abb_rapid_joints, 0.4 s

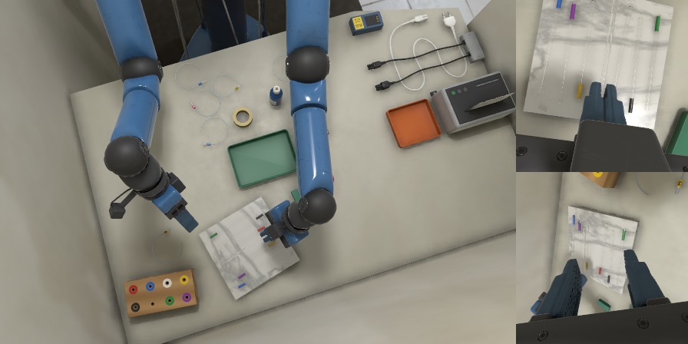R joints -5 37 97 13 -102 -121, 689 -113 192, 49 26 -83, -60 -59 -54, 50. L joints -3 49 51 27 -86 -59, 743 74 76, 21 -47 -86, -90 -44 2, 5. Torso joints 591. Base. Camera 749 57 1042, -17 1 -98, 10 100 -1
T_ROB_R: MoveAbsJ [-5.0,36.8,96.8,13.1,-102.0,-120.7], vmax, fine, tool0;
T_ROB_R: g_MoveTo 49.5;
T_ROB_L: MoveAbsJ [-3.4,49.3,51.2,27.1,-85.7,-59.0], vmax, fine, tool0;
T_ROB_L: g_MoveTo 4.7;
Set_torso [591.1];
Set_base [0.0,0.0,0.0];

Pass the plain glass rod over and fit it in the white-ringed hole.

T_ROB_R: MoveAbsJ [-10.4,40.0,94.6,11.4,-97.2,-116.2], vmax, fine, tool0;
T_ROB_R: g_MoveTo 43.5;
T_ROB_L: MoveAbsJ [-1.4,54.6,52.4,36.1,-95.3,-47.7], vmax, fine, tool0;
T_ROB_L: g_MoveTo 0.0;
Set_base [-0.2,0.0,0.0];
